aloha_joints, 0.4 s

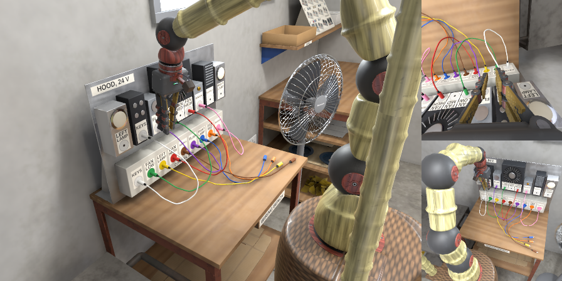R joints -8 -5 23 97 -4 53 18, 569 61 276, 22 -3 -98, 14 99 0, 19. Torso joints 171. Camera -63 692 679, 53 -71 -47, -81 -58 -4
[-0.138, -0.089, 0.396, 1.700, -0.069, 0.918, 0.318, 0.15, 0.171]

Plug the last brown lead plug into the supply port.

[-0.012, -0.179, 0.440, 1.825, -0.114, 0.876, 0.516, 0.15, 0.171]
